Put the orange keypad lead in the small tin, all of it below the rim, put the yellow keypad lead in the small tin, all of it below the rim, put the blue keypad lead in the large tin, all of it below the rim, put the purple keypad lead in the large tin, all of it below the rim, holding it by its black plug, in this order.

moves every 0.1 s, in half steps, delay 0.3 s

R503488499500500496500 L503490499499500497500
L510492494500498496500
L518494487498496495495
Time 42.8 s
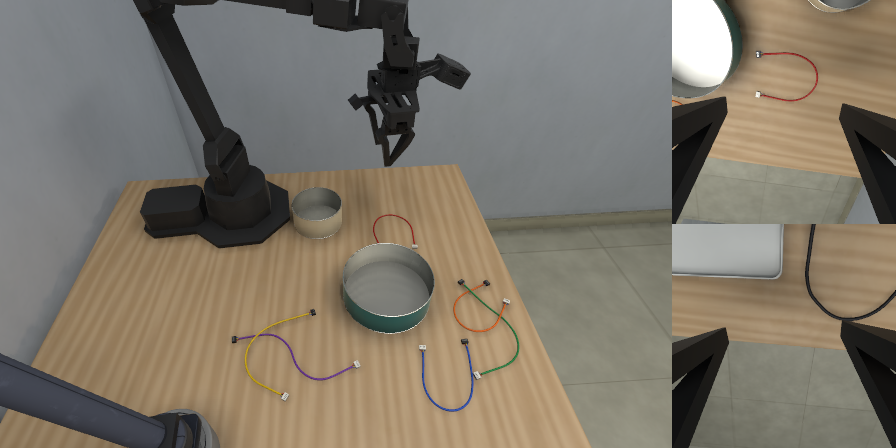C545 R561595182498600500486500599066 L518593386498600501486499599066

L538502473498490495500
L559510455499484493495
L576518437499476493500
L588526423499472493495
L597530414499468493500
L605534409499466493495
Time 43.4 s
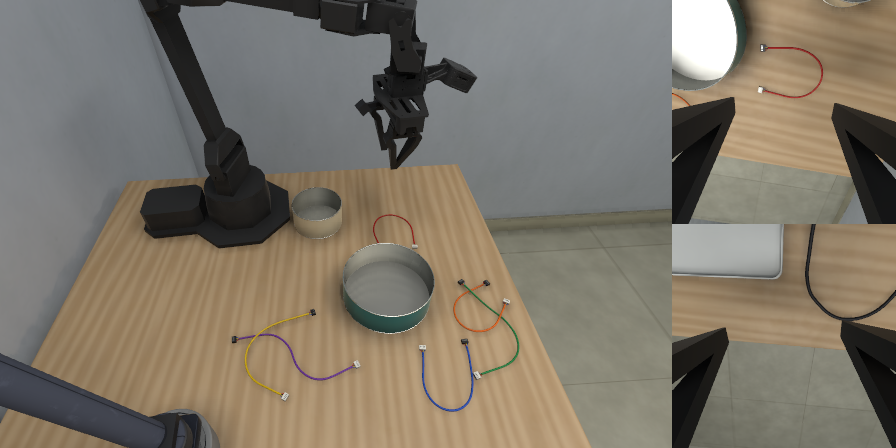C545 R561595182498600500486500599066 L523596383499600501480499598056

L605538409499466493500
L601542412499464493495
L594546417499464493500
L585548424499464493495
L580550432499466493500
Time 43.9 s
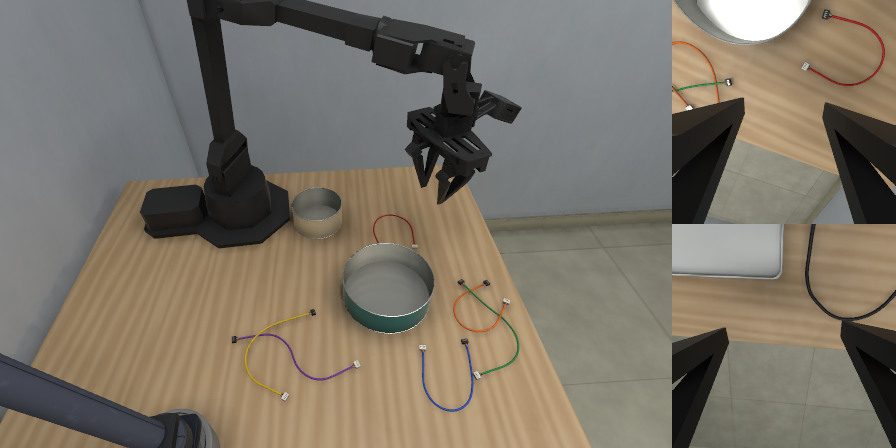C545 R561595182498600500486500599066 L541604367500600502457498590041

L577550439499466493495
L573552442498464492500
L570552443498464492495
L566550443498466492500
L560544444499468493500
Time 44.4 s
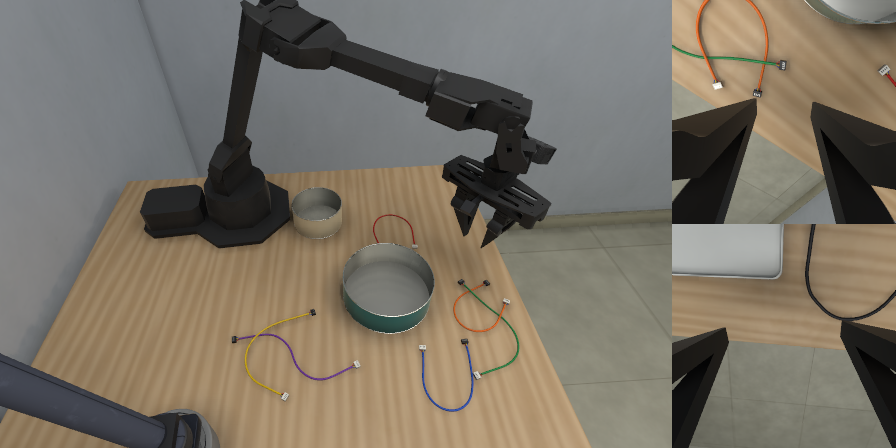C545 R561595182498600500486500599066 L556617354500600503436498577031

L551532453499474493500
L539516462499482493500
L526502473498490495500
L517490482497494494500
L511484488
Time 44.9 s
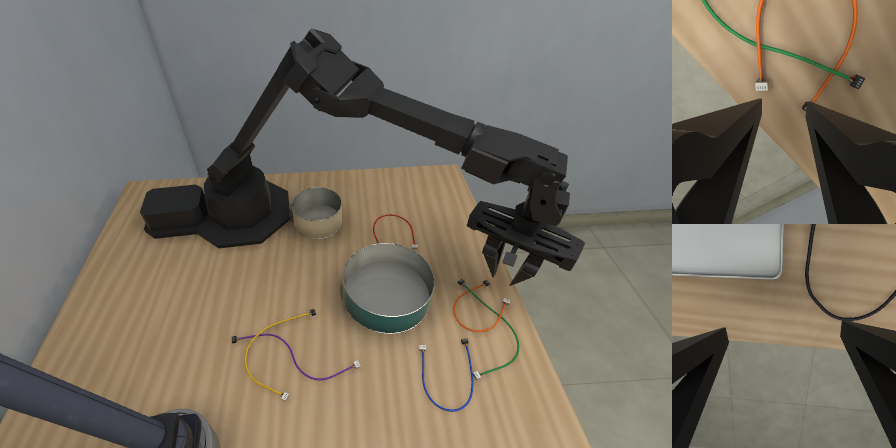C545 R561595182498600500486500599066 L566630346501600504420499560026

hold
hold
L510482494
L514484496497498494500
L514492499
L515504501497496494500
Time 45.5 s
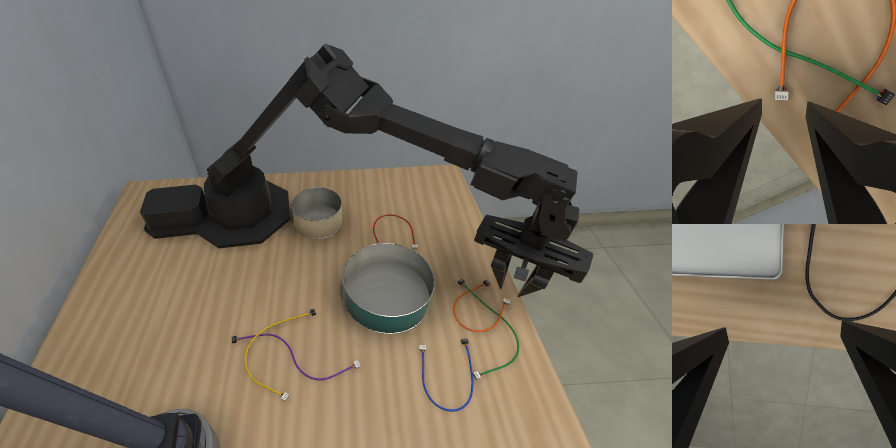C545 R561595182498600500486500599066 L568632344502600504418499557026

L516516504497496496500
L511526508
L506530510500496500500
L505522507
L503514504
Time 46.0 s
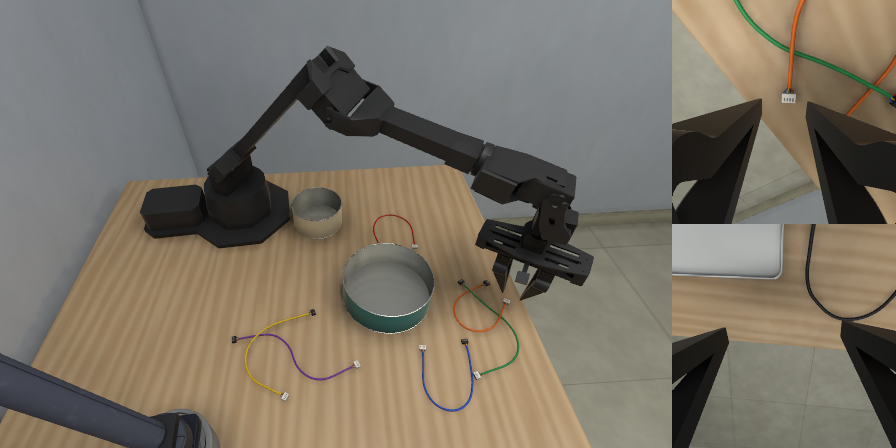C545 R561595182498600500486500599066 L569635344502600503418500557026

L504504502
L505498503
hold
hold
L506488501499498497474
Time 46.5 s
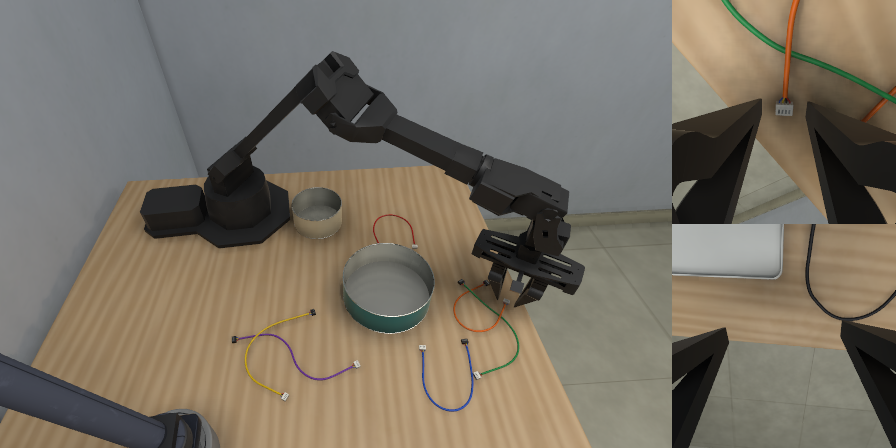C545 R561595182498600500486500599066 L569640345502600504417499556026

hold
hold
L506486501
hold
hold
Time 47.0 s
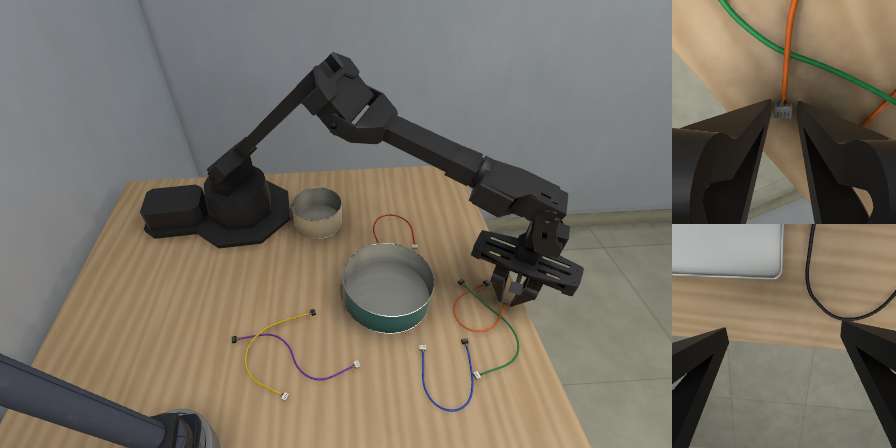C545 R561595182498600500486500599066 L569641345501600504417499556009

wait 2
L510472499498506495500
L514458496497516494500
L513440498497538494500
L512420500497556494500
L503408511497572494500
L494396524497582494500
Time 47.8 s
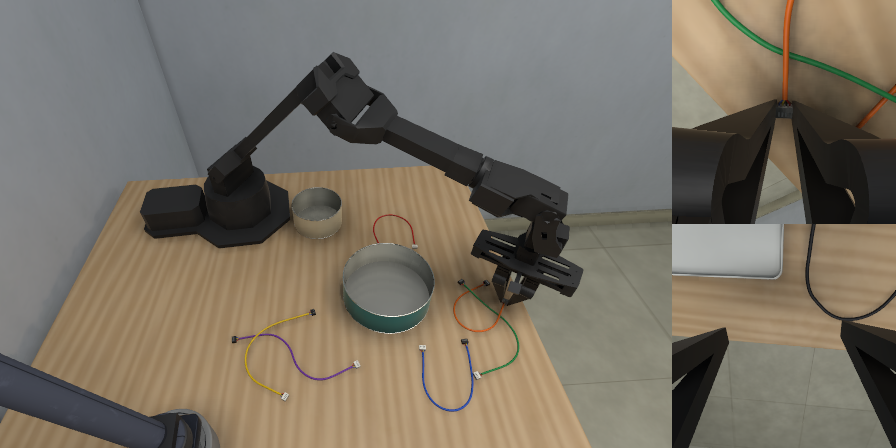C545 R561595182498600500486500599066 L569640345501600504422498563008

L477398542497588494500
L461410558500592496500
L454418568499592497500
L452420572499592497500
L451422573499592497500
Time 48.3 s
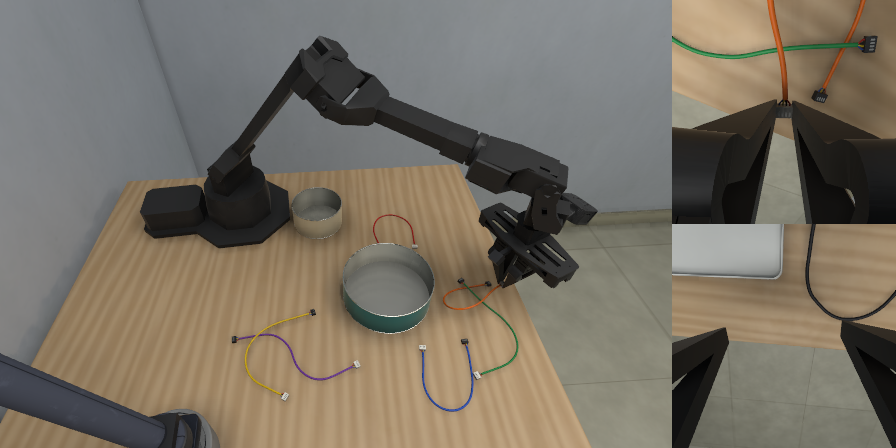C545 R561595182498600500486500599066 L564630349501600504470496595008

L449422572500590496500
L450418566498580495500
L452412563498568495500
L459400558498548495500
L465388556498530495500
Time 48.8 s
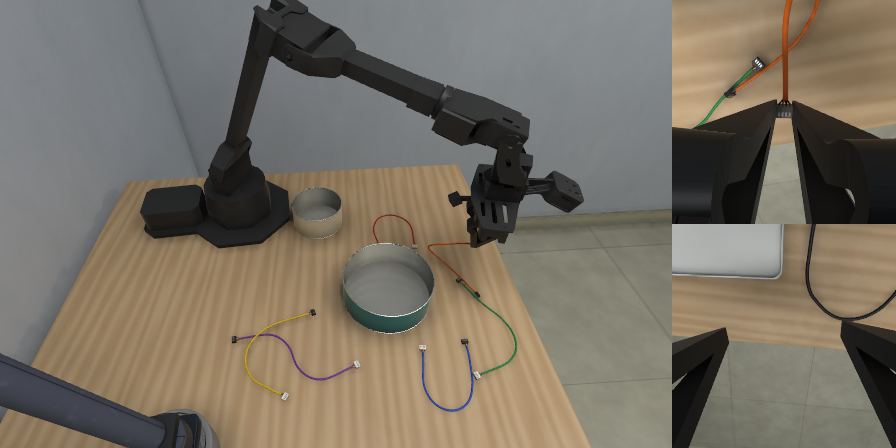C545 R561595182498600500486500599066 L554621363500600504534496594008

L469376556498514495500
L470370554
L474370552
L479374546
L487396536
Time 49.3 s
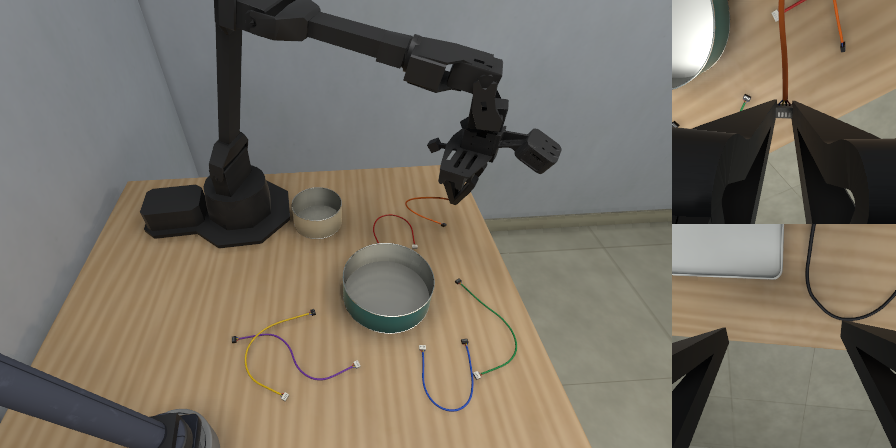C545 R561595182498600500486500599066 L546604373500600505555496584008

L492418527
hold
hold
hold
hold
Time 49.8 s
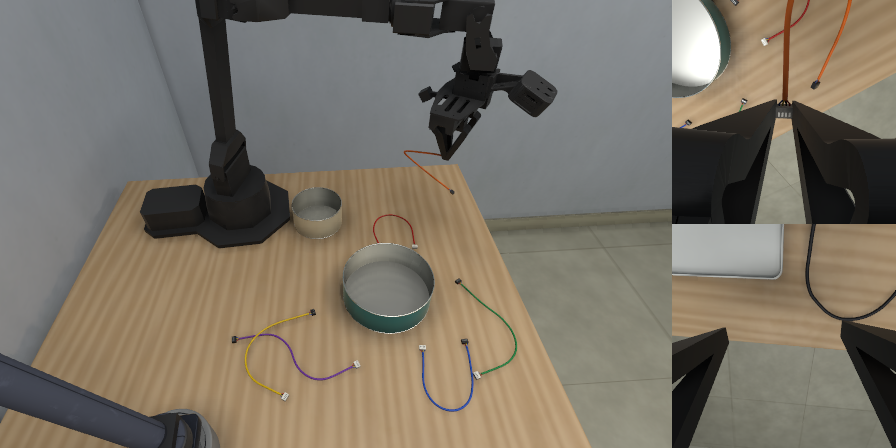C545 R561595182498600500486500599066 L542591380500600505554496584008

hold
hold
hold
L503468504
hold
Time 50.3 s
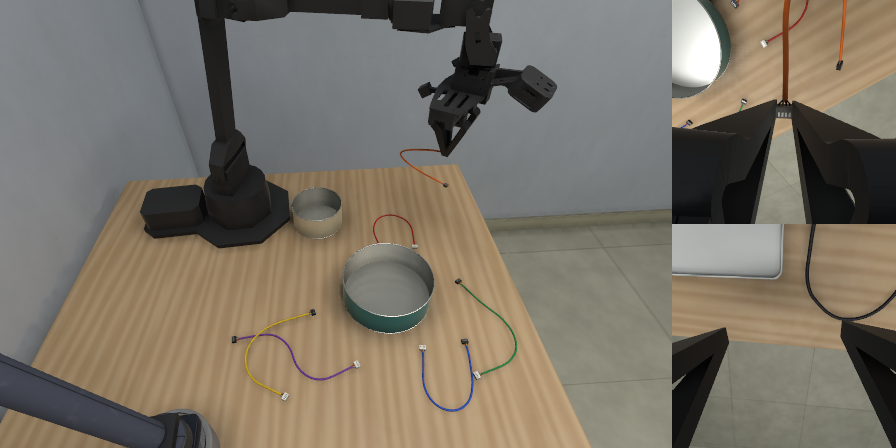C545 R561595182498600500486500599066 L542590380499600505554496584008

hold
hold
L504468502497500489500
hold
hold
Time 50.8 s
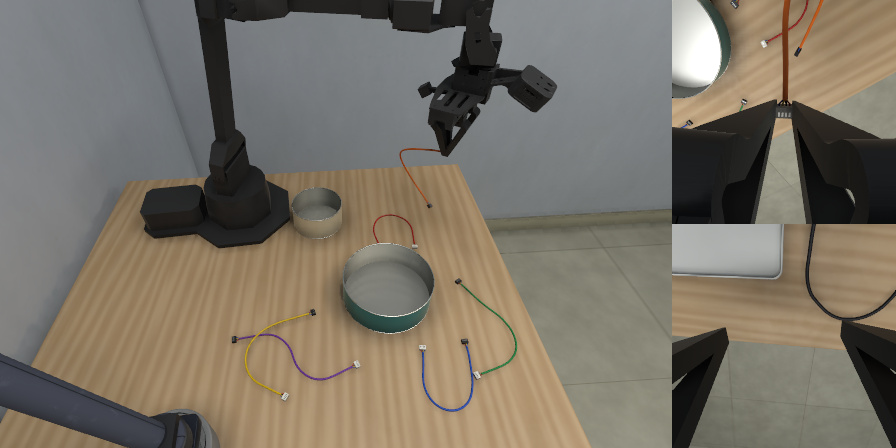C545 R561595182498600500486500599066 L542590380499600505555496584008

hold
hold
hold
hold
hold
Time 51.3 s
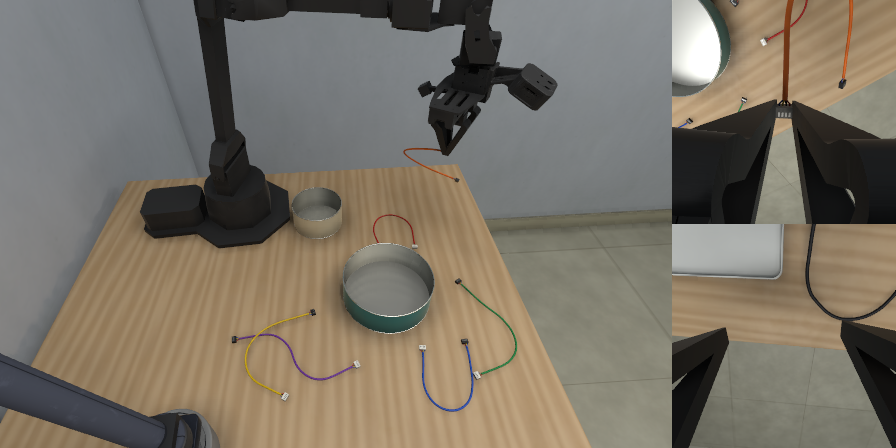C545 R561595182498600500486500599066 L542590380500600504555496584008

hold
hold
hold
hold
hold
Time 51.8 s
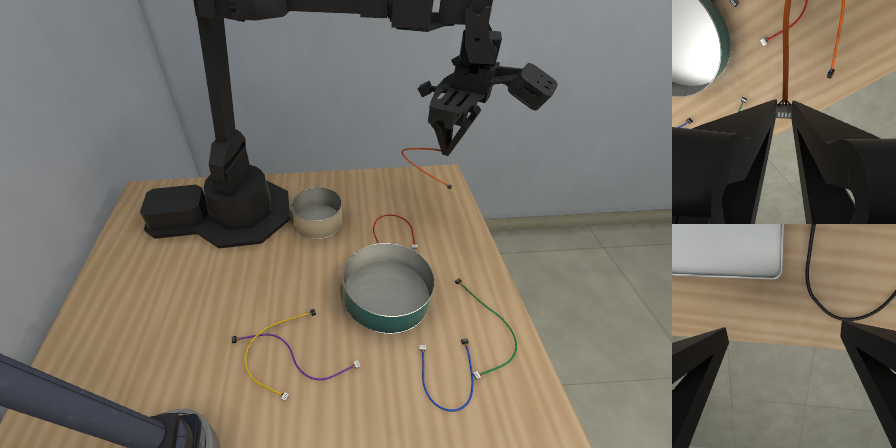C545 R561595182498600500486500599066 L542590380500600504555496584008

hold
hold
hold
L492476502497502494500
L480482503497506494500
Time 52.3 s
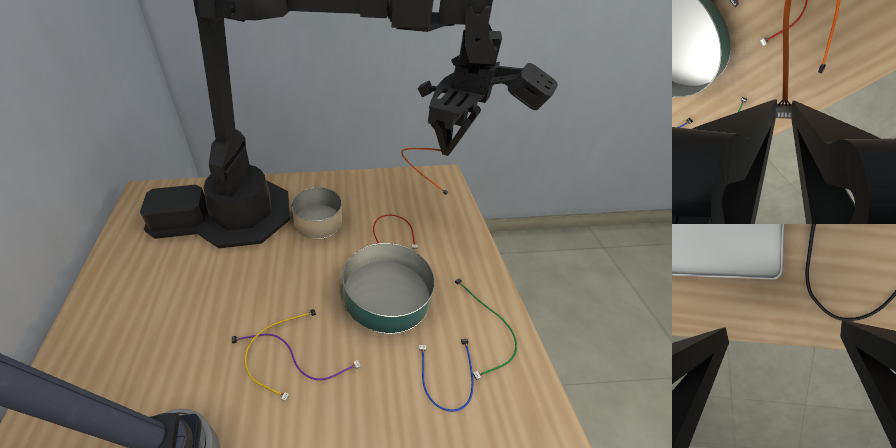C545 R561595182498600500486500599066 L542590380500600504554496584008

L460486506494512494500
L441488511492518493500
L416484516489524492500
L394482519485528490500
L374484522482534488500
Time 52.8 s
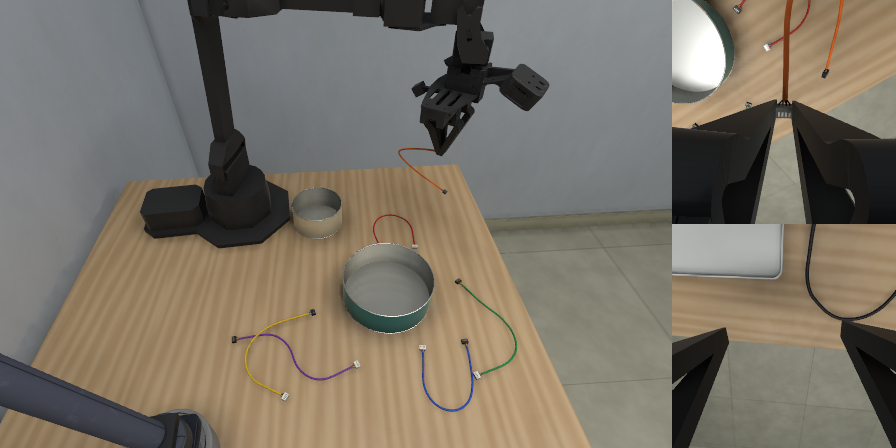C545 R561595182498600500486500599066 L538590380500600503559498581008

L359488523482536488500
L353494522480538487500
L350498520480538487500
L352498521481540485500
L354496520481538485500
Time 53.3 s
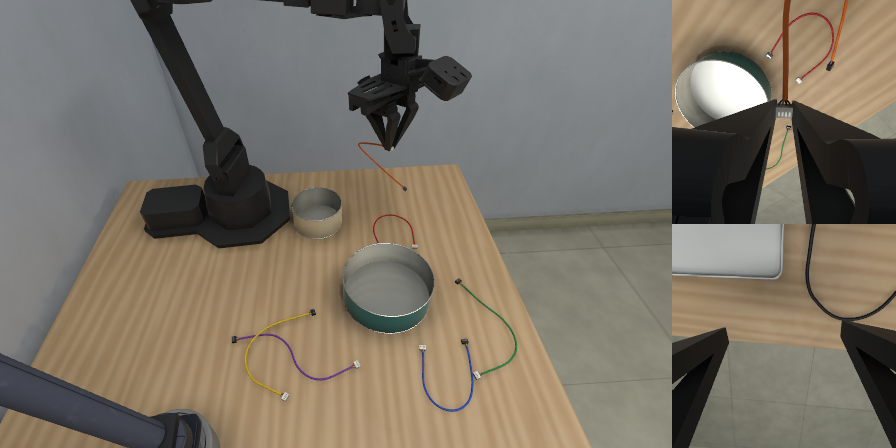C545 R561595182498600500486500599066 L514590384504600492577502564008

L360496522483536486500
L369498519484532487500
L387500515486528488500
L406500510489522492500
L433500506492516493500
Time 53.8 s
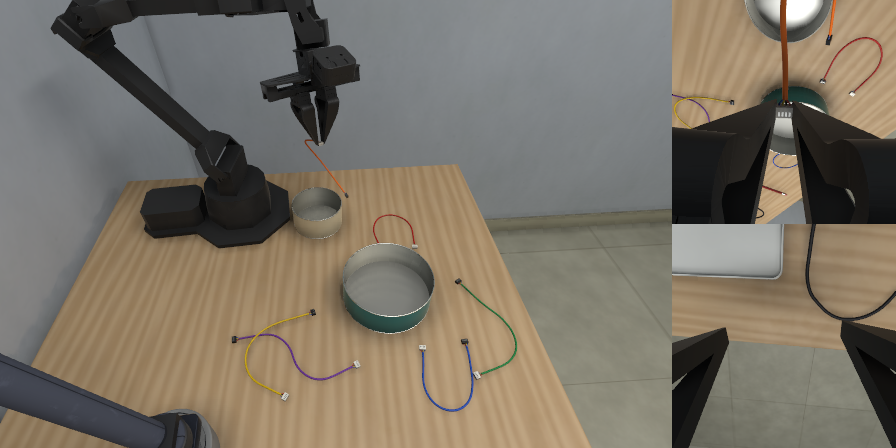C545 R561595182498600500486500599066 L486590388509597478591501541008

L455500503493510496500
L475500500
hold
hold
L499498497499502497500
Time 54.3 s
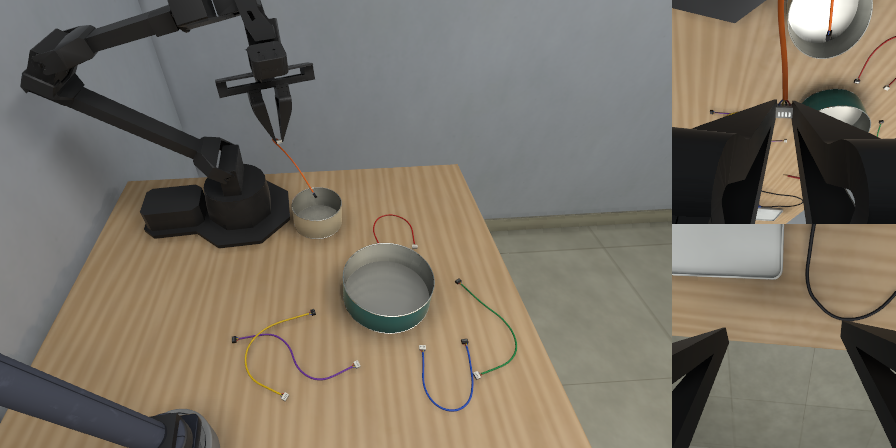C545 R561595182498600500486500599066 L472590390510596472595499530008

hold
hold
hold
hold
hold
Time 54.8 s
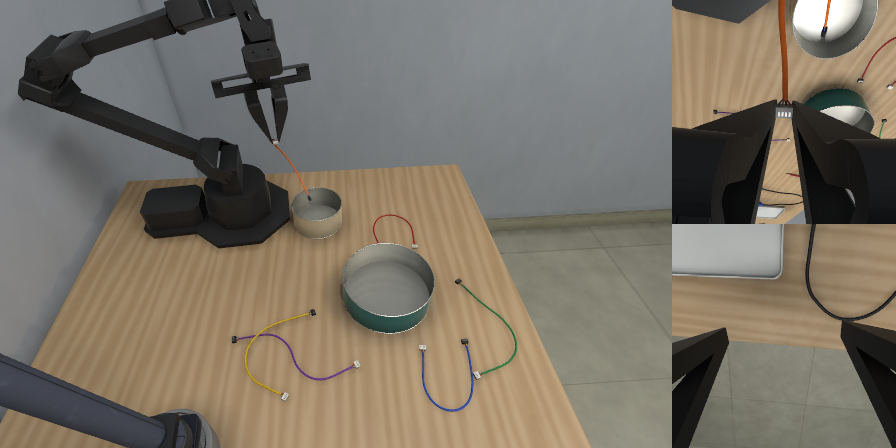C545 R561595182498600500486500599066 L472590390511595472595498530008

hold
hold
hold
hold
L507502495499502502500
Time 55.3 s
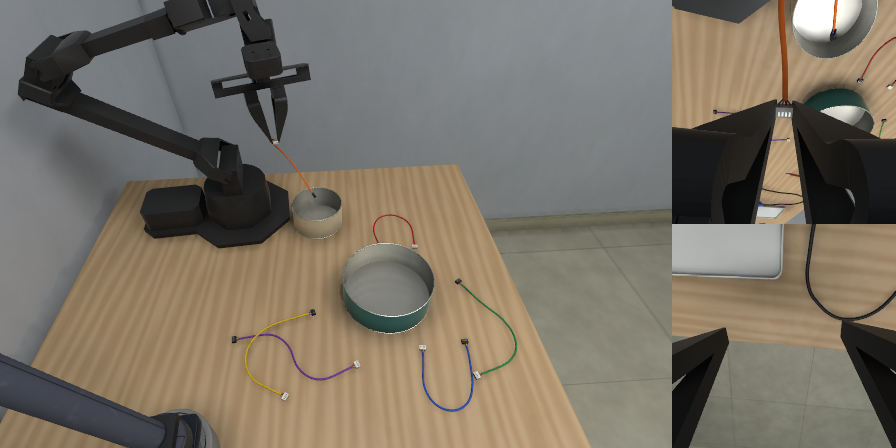C545 R561595182498600500486500599066 L471590390511595472595498530008

L515510490498502504500
L531524481
L547536473498502504500
L558544468499498502500
L565546465500494500500
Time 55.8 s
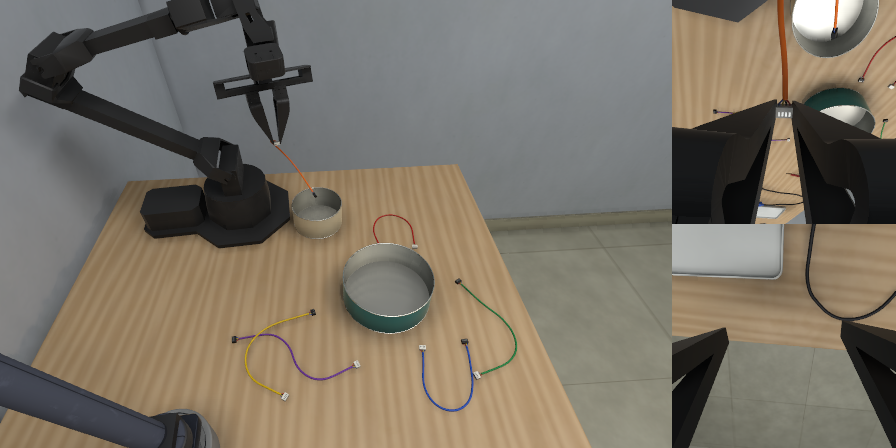C545 R561595182498600500486500599066 L473592389509595471595500530008

L566548468501486498500
L566550470501476498500
L567550477502460496500
L566546484502446496500
L565544490503430495500
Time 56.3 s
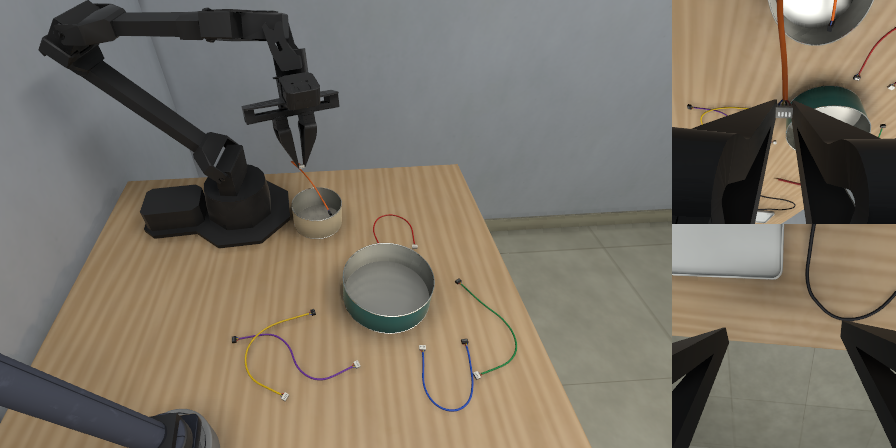C545 R561595182498600500486500599066 L485601383510595472593501536008

L561546497501418494500
L552548508502410492500
L540552519502412492500
L523552529501426489500
L510552533501442489500
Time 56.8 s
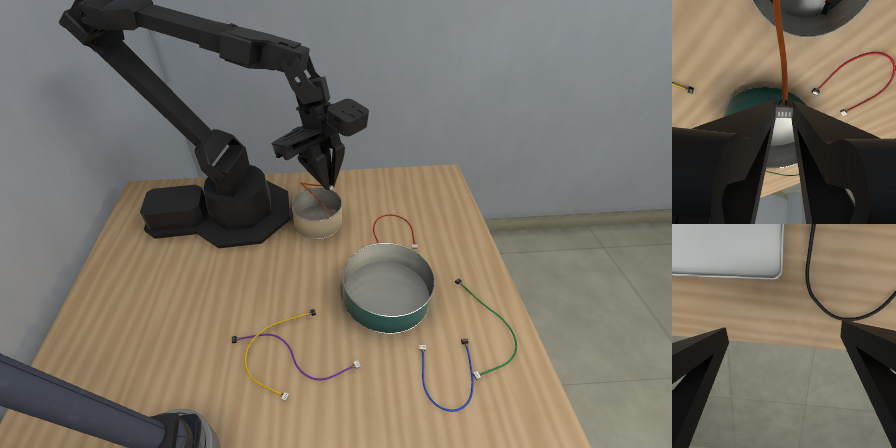C545 R561595182498600500486500599066 L497610382523596482564499577008

L497548535500460491500
L489544533501474494500
L483546532501486498500
L481550531501490503500
L478554527501494507500
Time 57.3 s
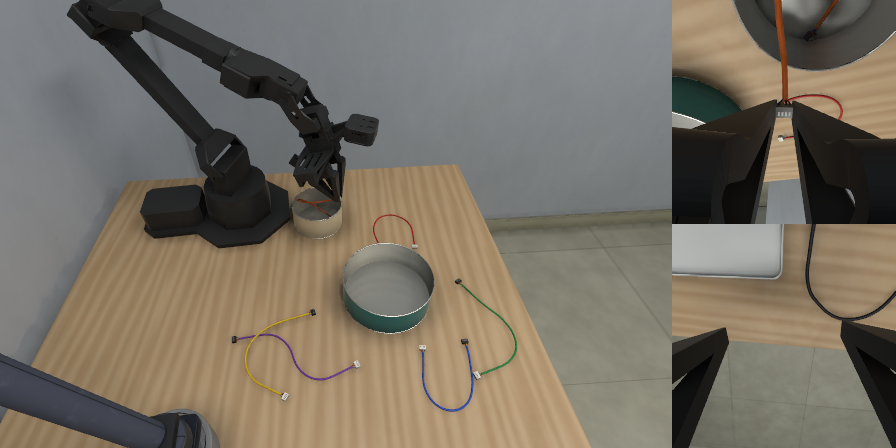C545 R561595182498600500486500599066 L498621388532595494529497596008

L476556523501498510500
L476554519502500513500
L479550514503500515500
L484540509503500515500
L490530506
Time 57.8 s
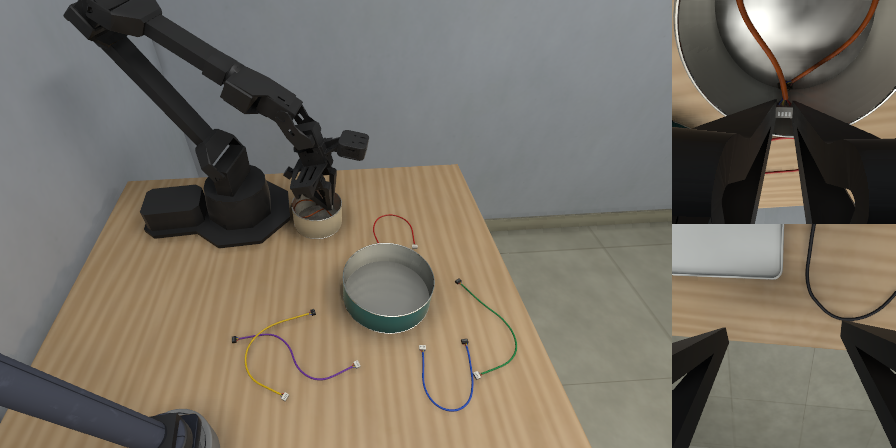C545 R561595182498600500486500599066 L493632393527596496525497597008

L495516502502500505500
L499508502
hold
hold
L503500499500498500510
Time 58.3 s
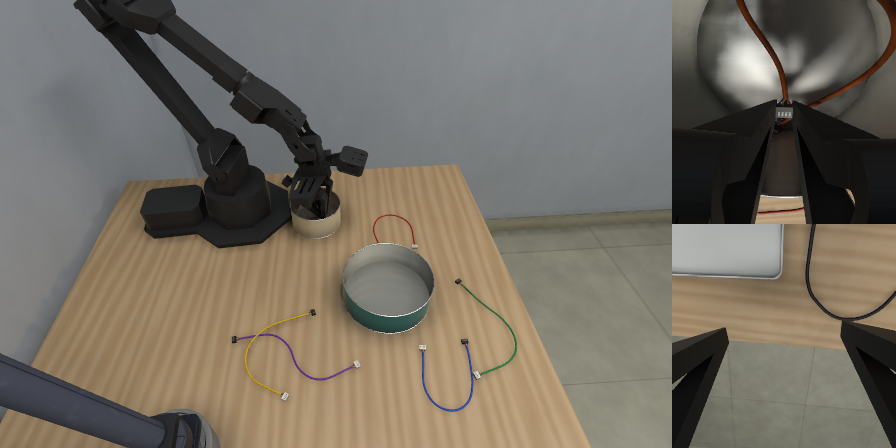C545 R561595182498600500486500599066 L491638394520598498526497597008

L503500499500498500508
hold
hold
hold
hold
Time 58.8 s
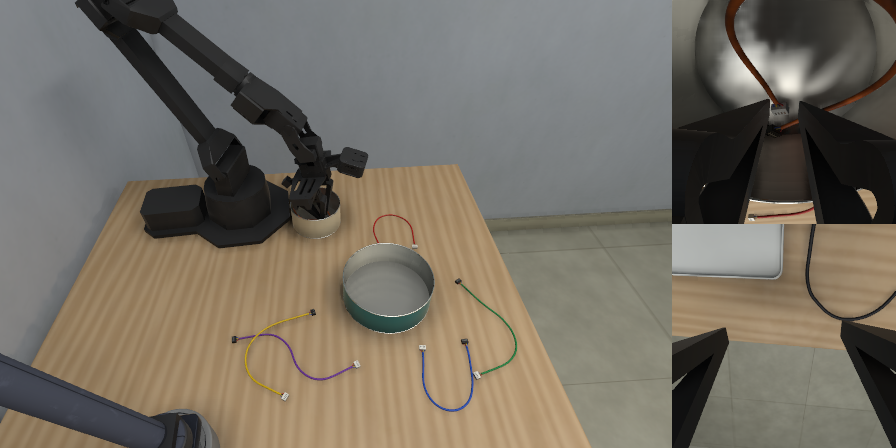C545 R561595182498600500486500599066 L491638394519598498525497597016

hold
hold
hold
hold
hold
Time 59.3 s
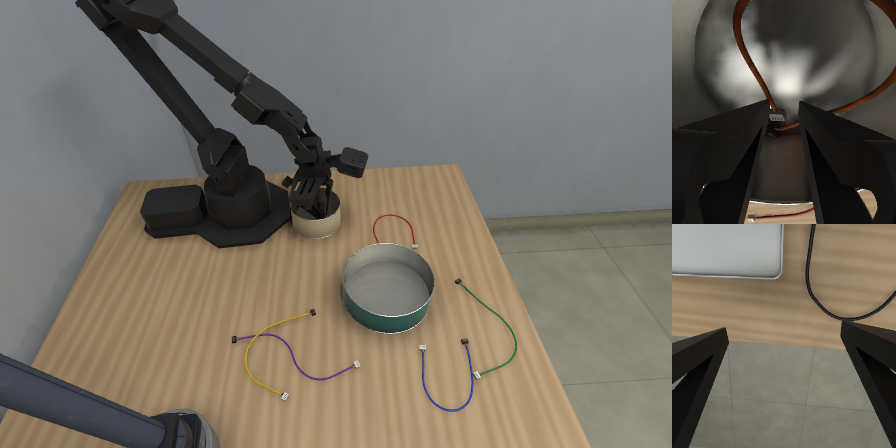C545 R561595182498600500486500599066 L491638394519598498525497597016

hold
hold
L505482498499500497500
L508464498498500495500
L508434498
L507408495499498493500
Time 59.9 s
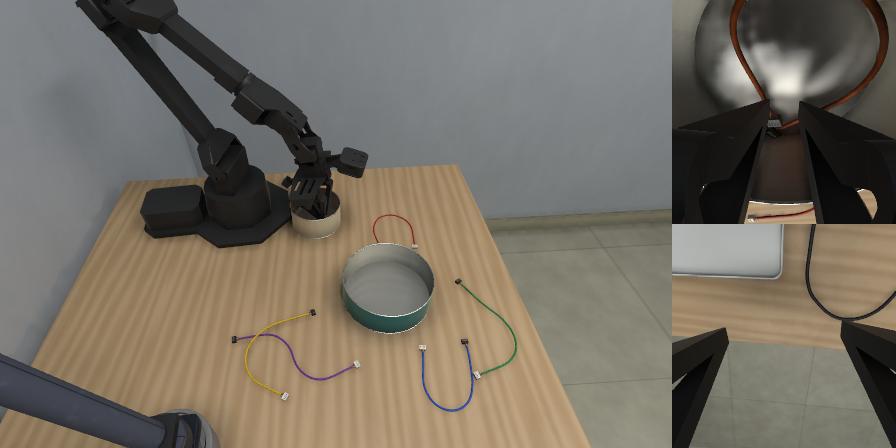C545 R561595182498600500486500599066 L491638394519598498525497597016

L505400478498494495500
L503408454499486497503
L505436416497480501500
L509464384497476505500
L512490361497474510500
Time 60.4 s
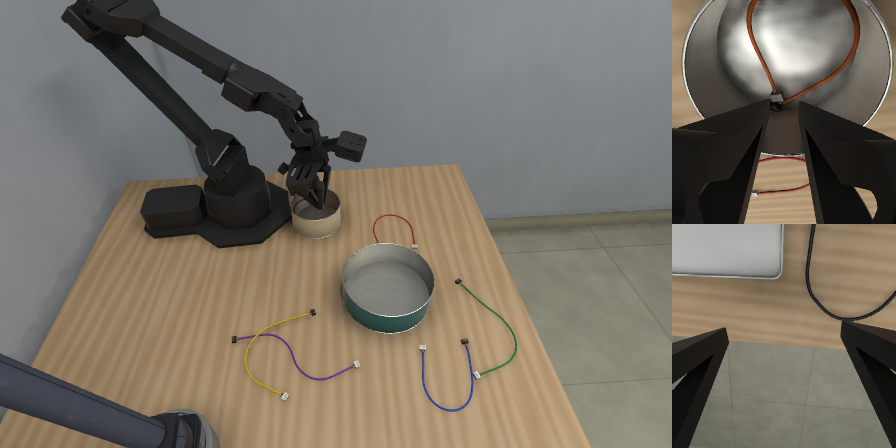C545 R561595182498600500486500599066 L490626394520598499522497598016

L515504351497472510503
L513512352497470510500
L511518355497468510500
L507524362497466510500
L503528369497466510503
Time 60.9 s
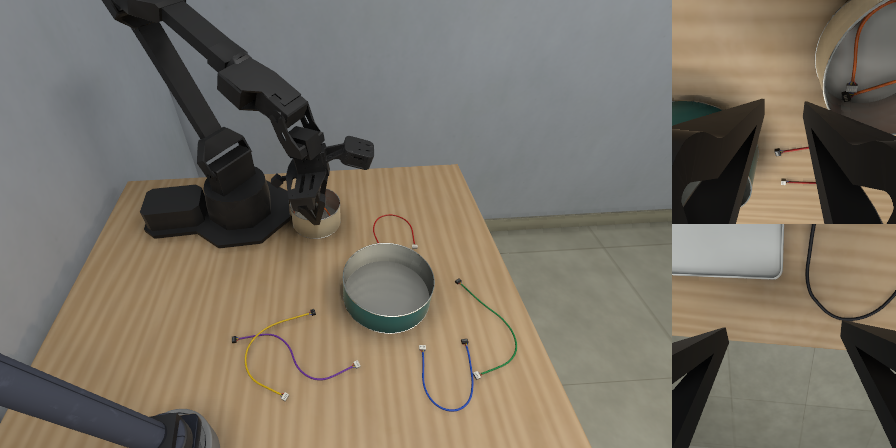C545 R561595182498600500486500599066 L490623371513599501502499600022

L501526382497468510500
L499520397498472508500
L499512419497478505500
L499506440496486503500
L499500461497492501500
